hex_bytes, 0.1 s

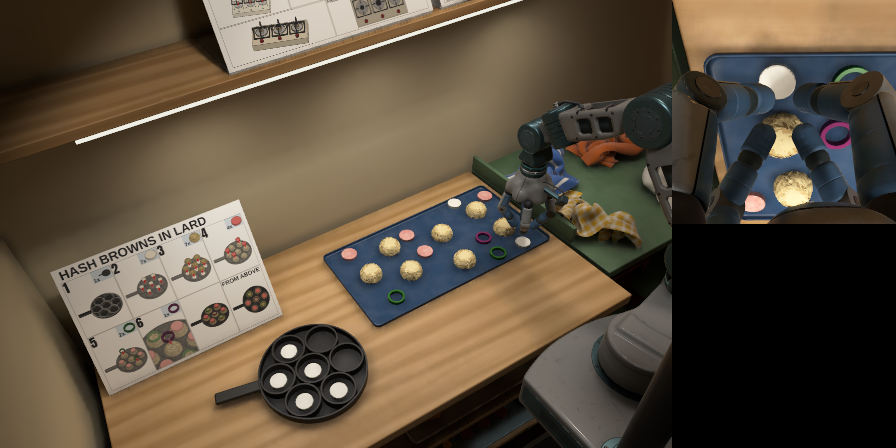R 387 943 1028, 0 100 0, -96 0 29, 26, tips 0 -23 157, 23 0 158, 0 23 157, -23 0 157. Base. Camera 1024, -6 66 75, 100 9 0

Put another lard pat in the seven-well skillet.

7F67EE8A3800800800D5B800800800800800800800800800800800800800800800
